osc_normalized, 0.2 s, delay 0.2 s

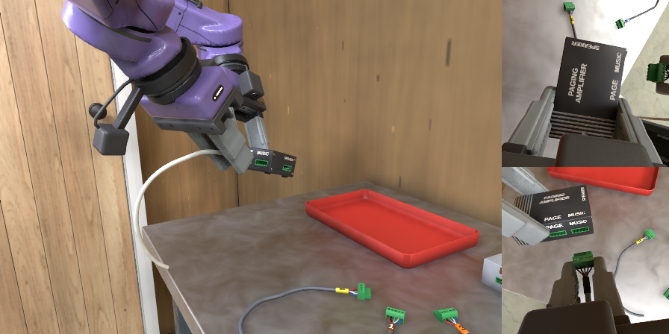R 489 47 182, 57 29 -77, 47 -88 1, 19. L 544 134 166, -3 -58 -81, -83 -44 35, 60. Camera 331 -390 290, 37 89 -25, 92 -39 -4

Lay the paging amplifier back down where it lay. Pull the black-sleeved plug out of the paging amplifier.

[0.000, 0.000, 0.000, 0.000, 0.000, 0.000, 1.00, -0.012, -0.011, -0.170, 0.089, -0.117, 0.073, -0.06]
